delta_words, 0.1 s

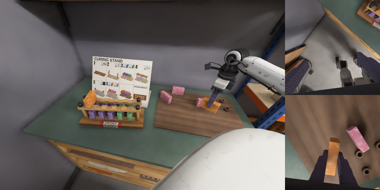R 376 418 428, 1 100 0, 71 -1 70, 24. L -415 129 121, 0 100 0, 81 0 59, 128. Base. Head -36 40. Camera 534, 0 64 77, 100 0 0

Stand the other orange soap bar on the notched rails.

R left 52 up 12 cw 4 tipleft 1 close 24 L left 1 B500500500
